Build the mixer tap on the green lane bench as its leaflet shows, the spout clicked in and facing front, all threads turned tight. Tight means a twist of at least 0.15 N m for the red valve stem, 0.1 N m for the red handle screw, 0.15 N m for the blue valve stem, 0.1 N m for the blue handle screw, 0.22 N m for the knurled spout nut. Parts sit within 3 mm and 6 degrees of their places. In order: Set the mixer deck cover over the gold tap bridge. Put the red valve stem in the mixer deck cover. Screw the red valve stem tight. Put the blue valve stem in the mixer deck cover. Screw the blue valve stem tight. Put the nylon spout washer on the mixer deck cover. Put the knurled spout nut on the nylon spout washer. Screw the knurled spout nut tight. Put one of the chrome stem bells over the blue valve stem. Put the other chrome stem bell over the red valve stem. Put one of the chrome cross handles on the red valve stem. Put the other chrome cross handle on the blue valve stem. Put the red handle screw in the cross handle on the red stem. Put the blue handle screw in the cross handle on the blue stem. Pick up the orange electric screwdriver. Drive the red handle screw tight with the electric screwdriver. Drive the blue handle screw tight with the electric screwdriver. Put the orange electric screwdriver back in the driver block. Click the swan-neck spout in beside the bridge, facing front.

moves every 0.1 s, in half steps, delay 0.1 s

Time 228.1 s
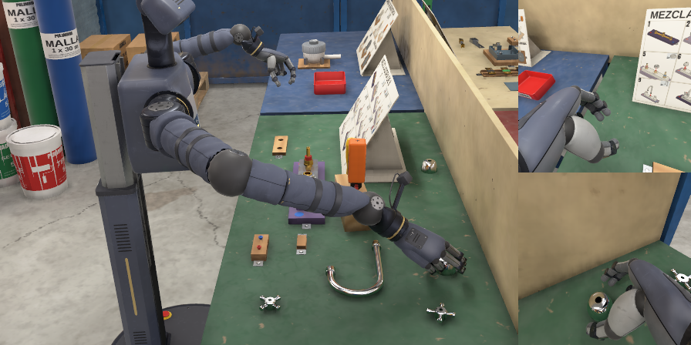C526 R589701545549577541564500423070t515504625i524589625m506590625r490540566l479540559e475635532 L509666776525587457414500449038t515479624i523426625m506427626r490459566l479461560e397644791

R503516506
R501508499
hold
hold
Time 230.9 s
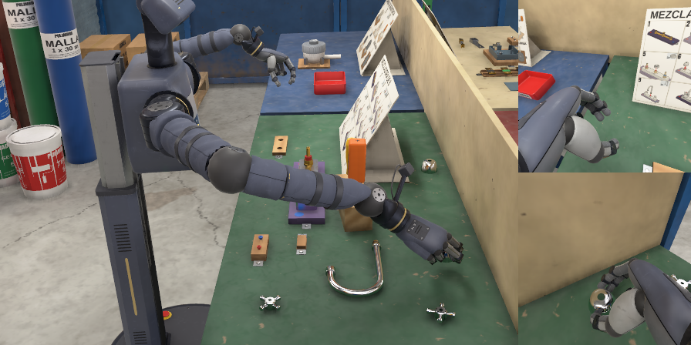C526 R590695546549577541564500423039t515518624i524571626m506573625r490542557l478542552e475633532 L509666776525587457414500449038t515479624i523426625m506427626r490459566l479461560e397644791

R452488537
R429480550e450494474
R406474556t501514498
R390472558t501515498i499494499m500492498
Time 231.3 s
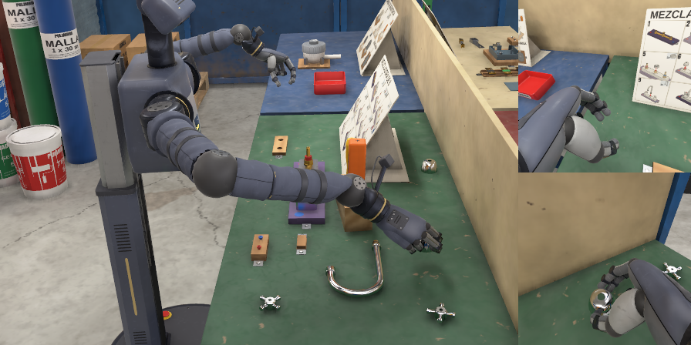C526 R578692554550577541564500423039t515518624i524571626m506573625r490543556l478542551e468633528 L509666776525587457414500449038t515479624i523426625m506427626r490459566l479461560e397644791

R382472555t502517497i499493498m500491498
R379474553t502518496i499492498
R386472560500492500500
R396472569501486501500t501518497
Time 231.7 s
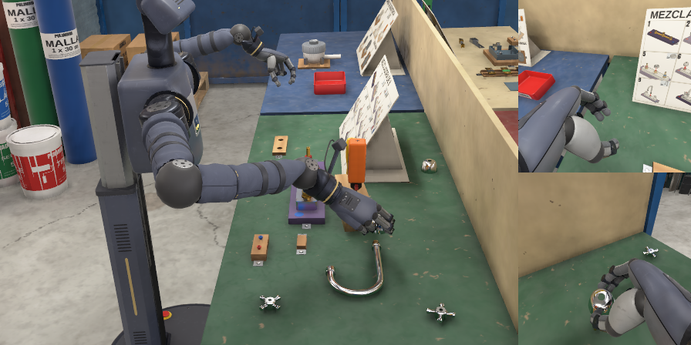C526 R553686566550576541564499423039t515518624i524570625m506573626r490543556l478542551e450635521 L509666776525587457414500449038t515479624i523426625m506427626r490459566l479461560e397644791

R416474586501476501500
R433474600501466501500
R446474612500458503500
R453474617499454501500t502516497m500490497
